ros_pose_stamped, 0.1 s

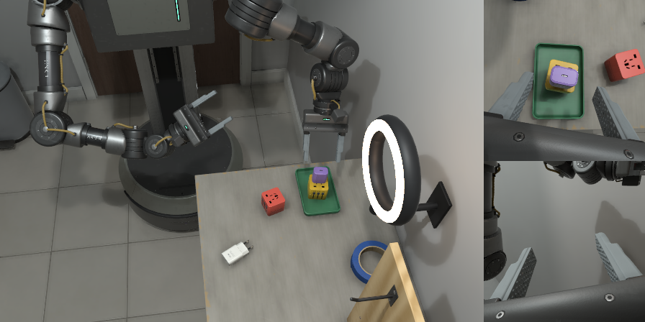R 387 168 952, -18 86 47, 72 44 -53, 72. L 570 416 928, 57 -10 -82, -18 -98 0, 73. Camera 1277 119 1948, -58 7 -82, 12 99 0
right_pose: {position: {x: 0.3866, y: 0.1682, z: 0.9524}, orientation: {x: -0.434, y: -0.277, z: -0.300, w: 0.803}}
right_gripper: {position: 0.0724}
left_pose: {position: {x: 0.5700, y: 0.4162, z: 0.9277}, orientation: {x: 0.950, y: -0.085, z: 0.300, w: 0.025}}
left_gripper: {position: 0.0725}

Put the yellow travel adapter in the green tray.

right_pose: {position: {x: 0.3868, y: 0.1682, z: 0.9523}, orientation: {x: -0.434, y: -0.278, z: -0.301, w: 0.803}}
left_pose: {position: {x: 0.5603, y: 0.4176, z: 0.9536}, orientation: {x: 0.950, y: -0.086, z: 0.299, w: 0.026}}
